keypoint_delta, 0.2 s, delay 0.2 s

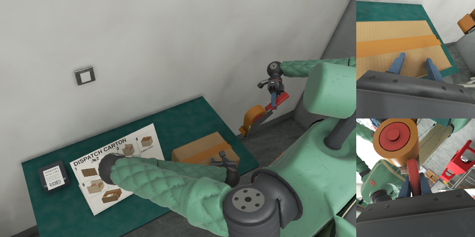R 544 1071 1036, -11 39 -91, 53 80 28, 22. L 268 1241 811, -5 59 81, 100 0 6, 55. Base. Camera 1375, 4 75 65, 100 -5 0

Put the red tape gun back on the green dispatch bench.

R425440456472578548458535535 L437452472484509496494493500 B500500500
